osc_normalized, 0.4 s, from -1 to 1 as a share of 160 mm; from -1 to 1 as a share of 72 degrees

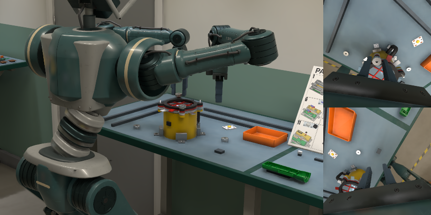R 367 -252 192, 0 0 -100, -82 -58 0, 32. L 476 -1 145, 1 1 -100, 32 -95 0, 32. Base. Camera -1089 -1207 659, 74 61 -28, 64 -77 1

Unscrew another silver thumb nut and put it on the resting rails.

[0.000, 0.000, 0.000, 0.000, 0.000, 0.000, 0.42, 0.000, 0.000, -0.002, 0.001, 0.006, -0.658, 0.61, 0.000, 0.000, 0.000]
